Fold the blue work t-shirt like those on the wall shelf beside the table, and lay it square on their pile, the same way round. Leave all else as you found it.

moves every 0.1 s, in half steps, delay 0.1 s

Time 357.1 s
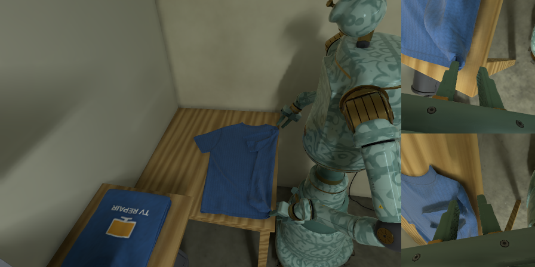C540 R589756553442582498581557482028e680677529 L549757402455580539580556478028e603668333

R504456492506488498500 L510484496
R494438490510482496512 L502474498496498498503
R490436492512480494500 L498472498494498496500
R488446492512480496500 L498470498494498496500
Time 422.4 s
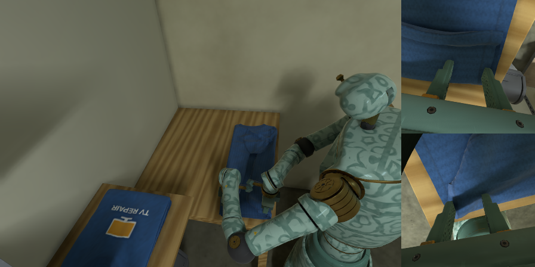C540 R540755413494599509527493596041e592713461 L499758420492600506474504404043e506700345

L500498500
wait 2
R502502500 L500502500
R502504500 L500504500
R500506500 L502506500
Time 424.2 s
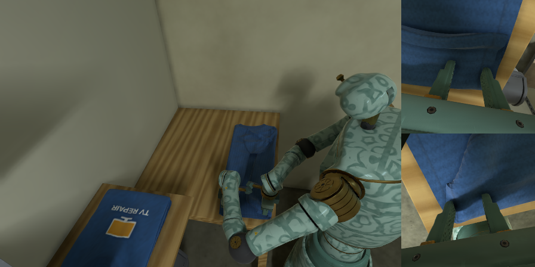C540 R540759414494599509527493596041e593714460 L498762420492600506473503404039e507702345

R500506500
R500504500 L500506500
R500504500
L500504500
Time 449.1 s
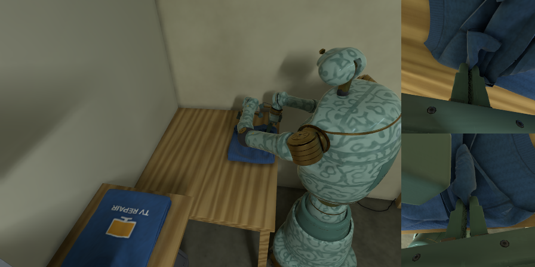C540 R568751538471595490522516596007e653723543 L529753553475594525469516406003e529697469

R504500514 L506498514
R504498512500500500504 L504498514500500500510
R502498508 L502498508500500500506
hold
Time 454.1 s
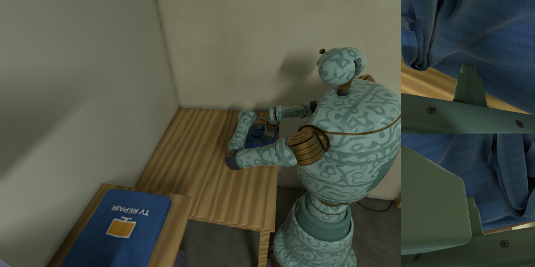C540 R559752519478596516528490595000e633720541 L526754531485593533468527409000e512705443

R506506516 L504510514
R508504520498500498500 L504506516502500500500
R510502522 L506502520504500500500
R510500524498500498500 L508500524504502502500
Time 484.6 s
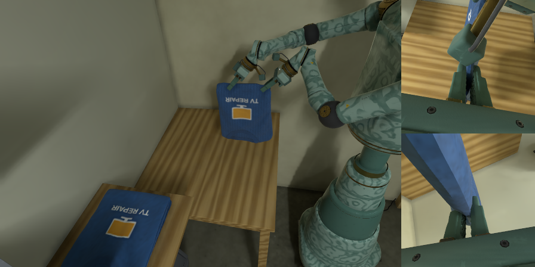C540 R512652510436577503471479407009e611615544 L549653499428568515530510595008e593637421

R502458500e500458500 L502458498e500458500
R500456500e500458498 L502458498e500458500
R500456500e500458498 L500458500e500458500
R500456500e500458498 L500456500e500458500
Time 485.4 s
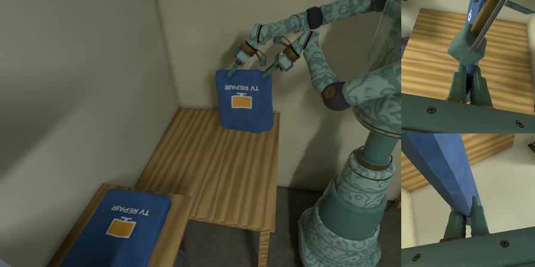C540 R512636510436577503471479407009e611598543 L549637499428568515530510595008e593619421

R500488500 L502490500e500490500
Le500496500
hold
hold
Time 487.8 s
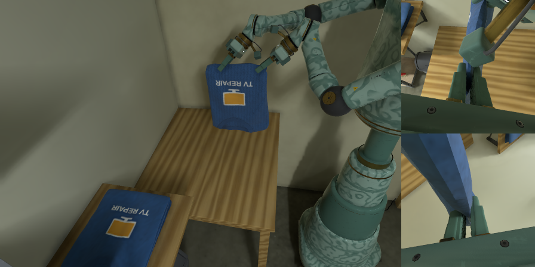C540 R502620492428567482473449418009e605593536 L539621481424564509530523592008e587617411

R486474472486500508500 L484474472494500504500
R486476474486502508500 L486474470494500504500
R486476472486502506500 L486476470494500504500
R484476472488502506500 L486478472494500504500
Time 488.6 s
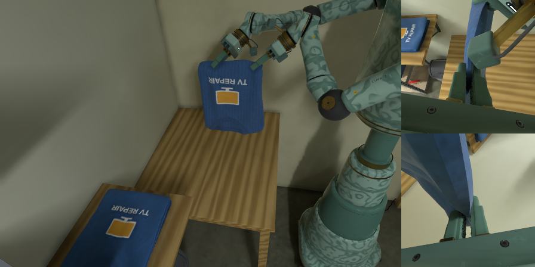C540 R496611481423557472476434429009e602593530 L532612469421561505530531590008e584616406

R486478476488502506500 L488478476496500504500
R488480476488500506500 L488478476496502502500
R490480476490500506500 L488480476494502502500
R488480478490502504500 L488480478494500504500
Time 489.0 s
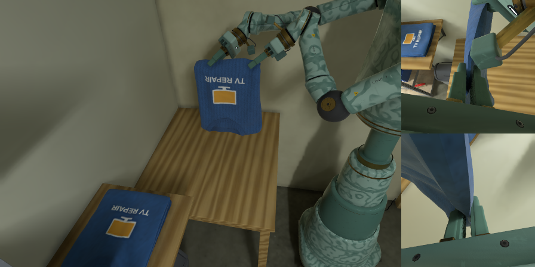C540 R493606476421551468479427436009e600592526 L529607464420560503530535589008e581615403

R490482482490502504500 L492484480
R494488490 L496490488498500502500
hold
R502498500 L502498500
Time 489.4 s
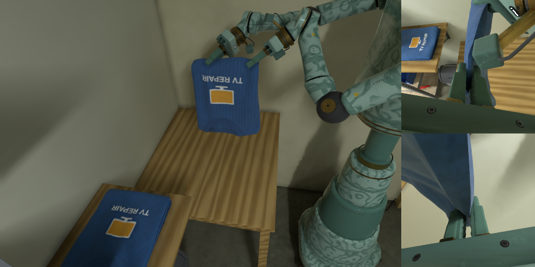C540 R491604473420549466479424439009e599592524 L527605461419558502529537588008e580615402

R502500500 L502498500
hold
hold
L502498498
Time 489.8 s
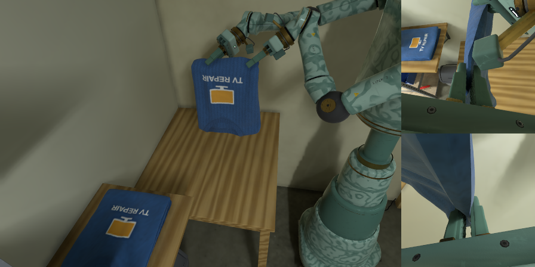C540 R491604473420549466479424439009e599592524 L527605461419558502529537588008e580615402

hold
hold
hold
hold
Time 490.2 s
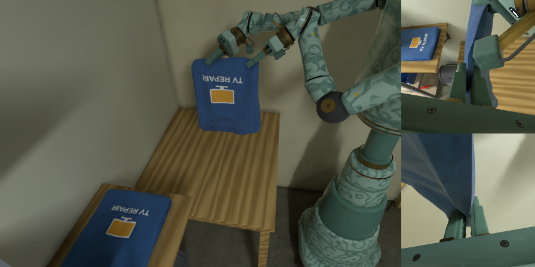C540 R491604473420549466479424439009e599592524 L527605461419558502529537588008e580615402

hold
Le506506504
Le522516516
L504498500e534524525
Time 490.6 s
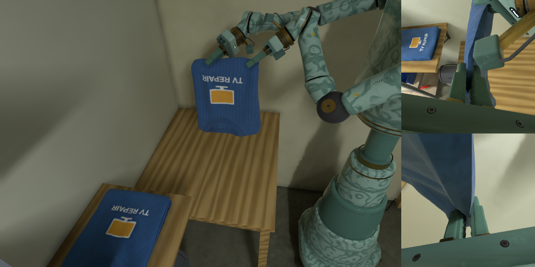C540 R491604473420549466479424439009e599592524 L527605461419558502529537588008e581615402

Le536524527
hold
hold
hold
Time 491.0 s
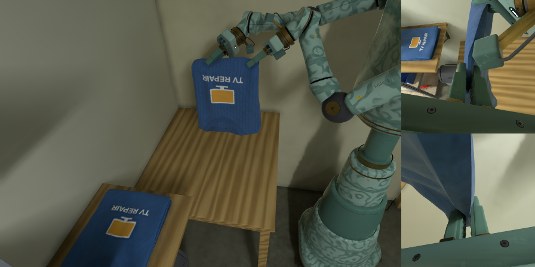C540 R491604473420549466479424439009e599592524 L528605461419558502529537588008e587619407

hold
Re498492504
Re496476514
R502496500e494460522
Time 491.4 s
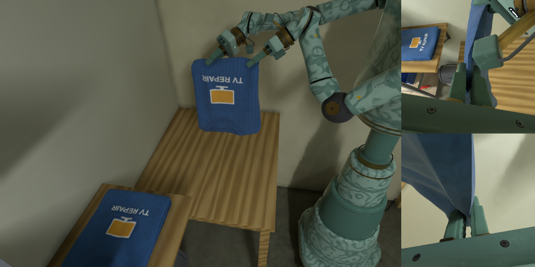C540 R491604473420549466479424439009e599591524 L527605461419558502529537588008e587619407

Re494454522
Re494452518
Re494452514
Re494450510
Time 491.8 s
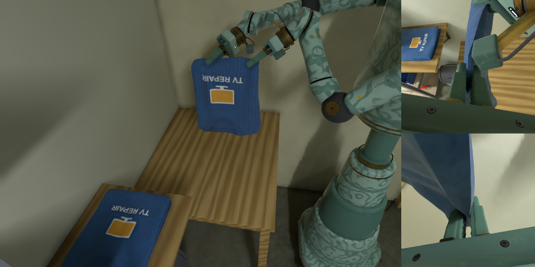C540 R491604473419549466479424439009e598582529 L527605461419558502529537588008e587619407

Re494456506
hold
hold
hold
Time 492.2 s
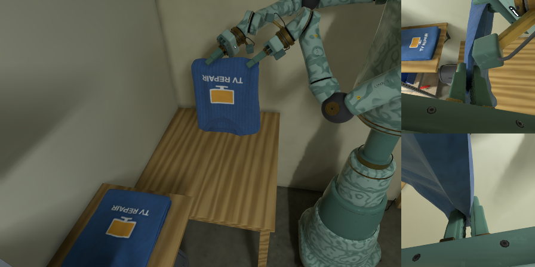C540 R491604473420549466479424439009e597574530 L527605461419558502529537588008e587619407

hold
hold
B501505500
B502513500
B504522501
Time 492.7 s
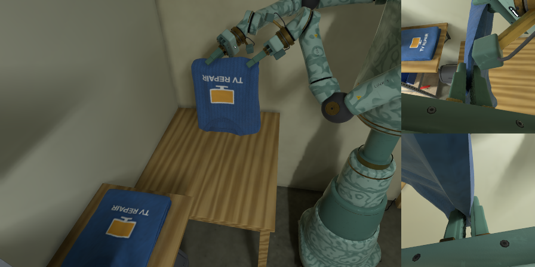C540 R491604473419549466479423439009e597574529 L527605461419558502529538588008e586619406

B506530501
B508538502
B509545502
B509551502
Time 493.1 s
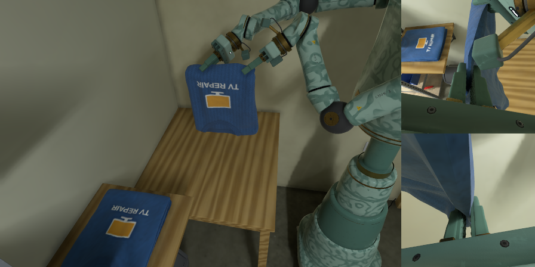C540 R483604456420549466480424439009e589574513 L520605444419558502529538588008e579619390

B510555501
B511559502
B512562502
B512563502
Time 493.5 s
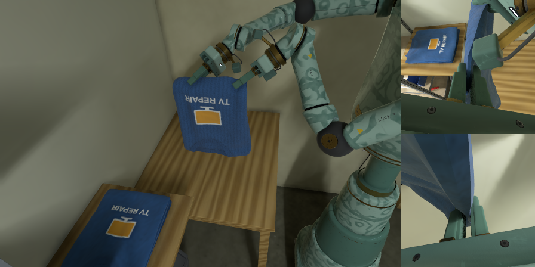C540 R474604436420549465480424439009e581574497 L511605424419558501528538588008e572619374

R498500498 B512563502
B511561503
B511559503
B510554502
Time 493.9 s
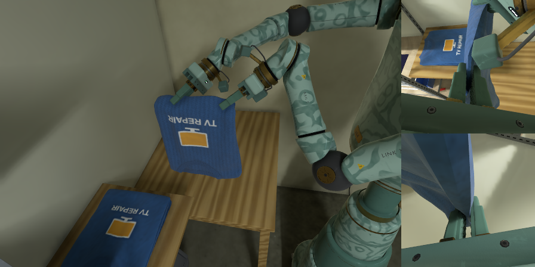C540 R462604410420549465480424438009e569574472 L499605399419558501528537588008e560619349

B509549501
B508543501
B507536501
B505528501
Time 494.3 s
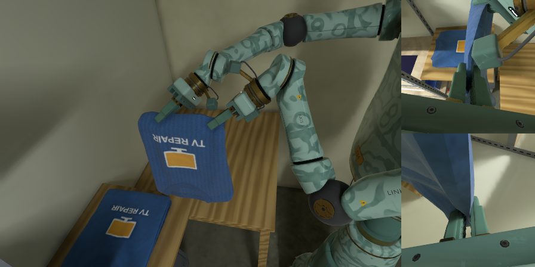C540 R454604391420549465480424438009e560574452 L490605379419558501528537589008e552619329

B504519501
B502510501
B502505501
B504506501
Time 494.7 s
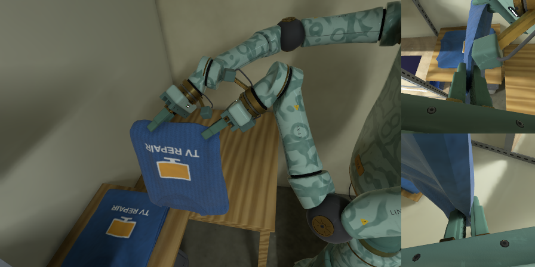C540 R451604384420549464481424438009e555574443 L487605372419558500527537589008e548619320

B508513501
B512521502
B516528503
B520534504
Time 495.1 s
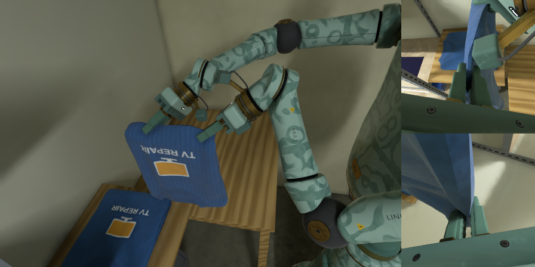C540 R446604379420549464481423439009e551574439 L483605368419558500527538589008e544619316

B522538504
B523540505
B524541505
B524541505
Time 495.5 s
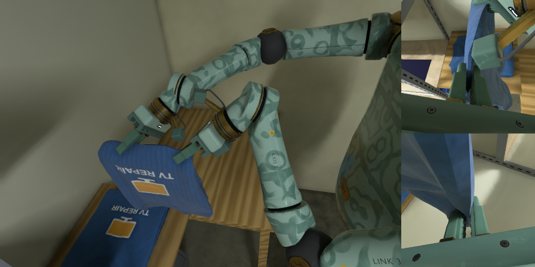C540 R432604362421549463482424438009e538574425 L469605352419558499526537589008e532619302

B523540504
B521536504
B518532504
B515526503
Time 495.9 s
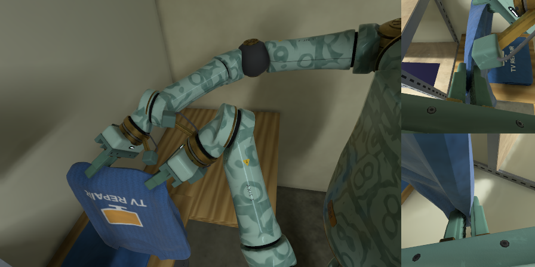C540 R419604346422549462482424438008e524574410 L456605335419559498525537590008e520619287

B512520502
B508513501
hold
B503503500
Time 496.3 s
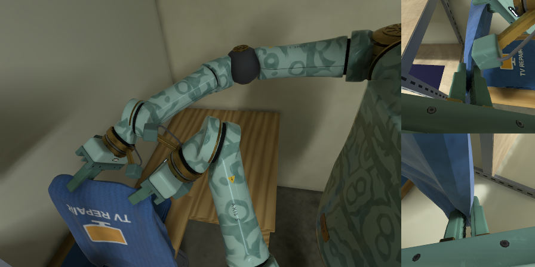C540 R413604338422549462483424438008e516574402 L450605328419559498524537590008e513619279

B507504500
B513507500
B517509500
B520512500
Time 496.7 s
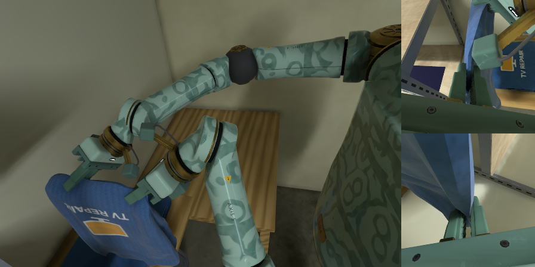C540 R409604338422549462483424438008e511574400 L446605328419558497524538590008e508619277

B522513500
B522513500
B521512500
B518511500
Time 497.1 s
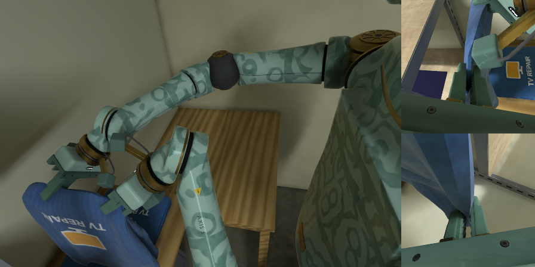C540 R399604334422549462483424438008e503574397 L436605324419558497524537590008e500619274

B514508500
B509505500
hold
hold
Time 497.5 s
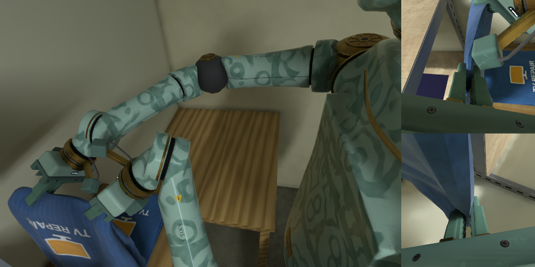C540 R393604332422549462483424438008e496574395 L430605322419559497524537590008e493619272

hold
hold
hold
hold
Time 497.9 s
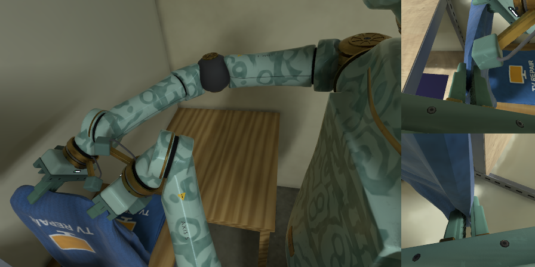C540 R394604332422549462483424438008e496574395 L431605322419558497524537590008e493619272

hold
hold
hold
hold
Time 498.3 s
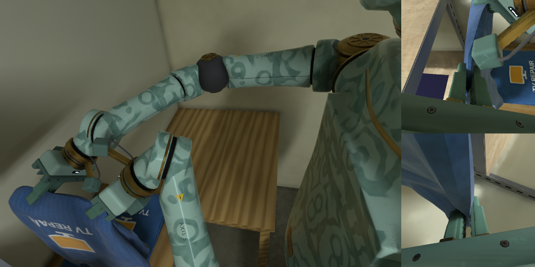C540 R394604332422549462483424438008e496574395 L431605322419558497524537590008e493619272

hold
hold
hold
hold
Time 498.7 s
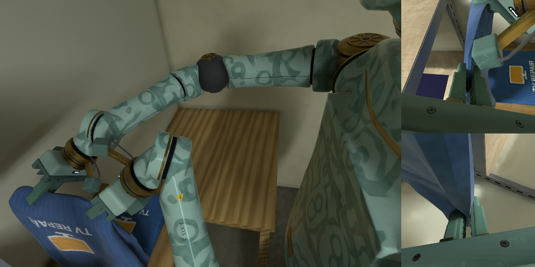C540 R394604332422549462483424438008e496574395 L431605322419558497524537590008e493619272

hold
hold
hold
hold
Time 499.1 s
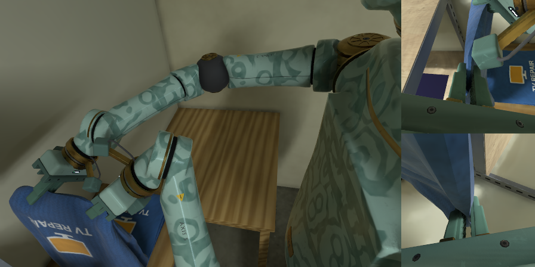C540 R394604332422549462483424438008e496574395 L431605322419558497524537590008e493619272

hold
R502498500
hold
hold
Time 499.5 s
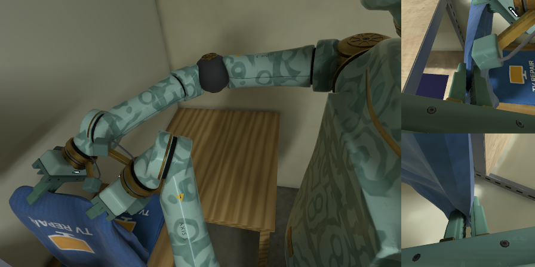C540 R394604332422549462483424438008e496574395 L431605322419558497524537590008e493619272

hold
hold
hold
hold
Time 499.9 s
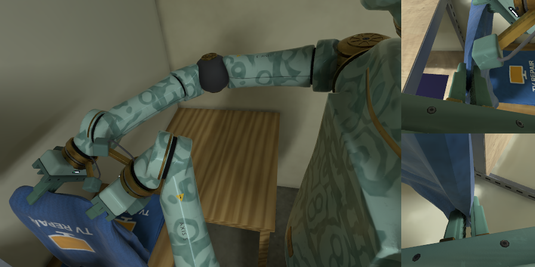C540 R394604332422549462483424438008e496574395 L431605322419558497524537590008e493619272

hold
hold
hold
hold
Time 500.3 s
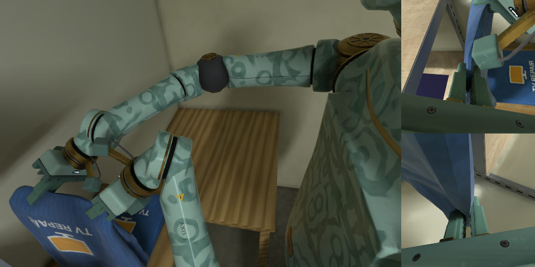C540 R394604332422549462483424438008e496574395 L431605322419558497524537590008e493619272

hold
hold
hold
hold
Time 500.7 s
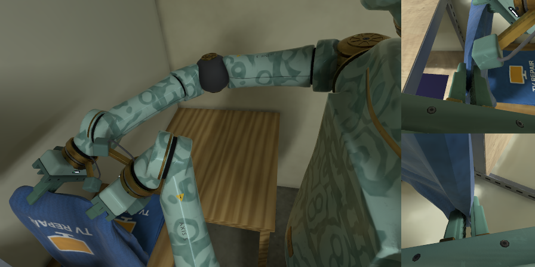C540 R394604332422549462483424438008e496574395 L431605322419558497524537590008e493619272

hold
hold
hold
hold
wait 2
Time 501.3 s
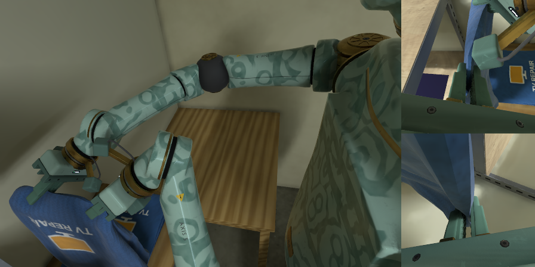C540 R394604332422549462483424438008e496574395 L431605322419558497524537590008e493619272

hold
hold
hold
hold
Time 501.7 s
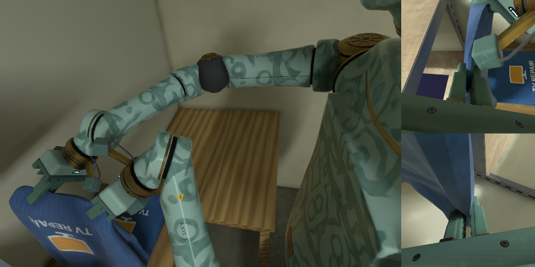C540 R394604332422549462483424438008e496574395 L431605322419558497524537590008e493619272

hold
B501500500
B505499500
B510497500
B515496499
B519496499
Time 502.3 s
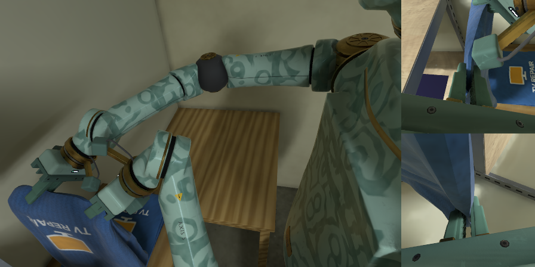C540 R393603333422549462483424438008e495574396 L430605323419558498524537590008e491619273

B521495499
B522494500
B522495500
B520496500
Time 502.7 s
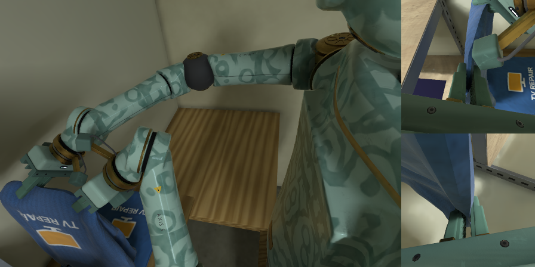C540 R383604338422549462483424438008e485574401 L420605328419558498524537590008e481619277

B516496499
B512497499
B507498500
hold
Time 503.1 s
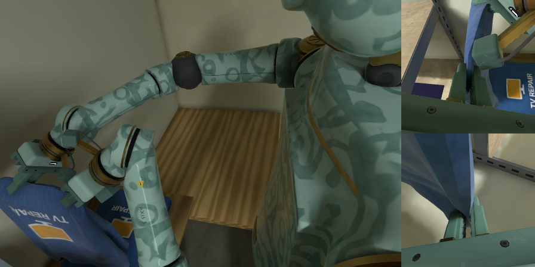C540 R377604341422549462482424438008e480574403 L414605331419559498524537589008e476619280

hold
hold
hold
hold
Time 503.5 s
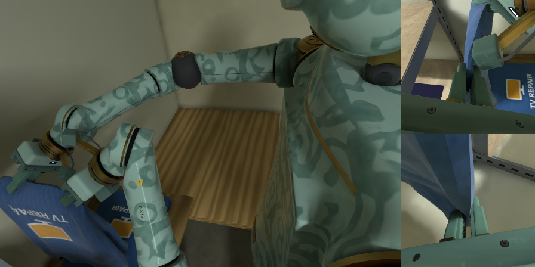C540 R377604341422549462483424438008e480574403 L414605330419558498524537589008e476619280

hold
hold
R500498486496500502500 L500498486496500502500
R496498474494500502500 L496500474494500502500
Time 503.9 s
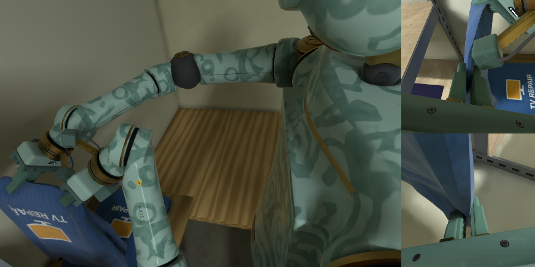C540 R377604341422549462483424438008e480574403 L414605331419558498524537589008e476619280

R495500468492500504500 L495500468494500502500
R493502468490500504500 L494502470492500502500
R494504472490500504500 L494502472492498502500
R496502478490500504500 L496502476492498502500
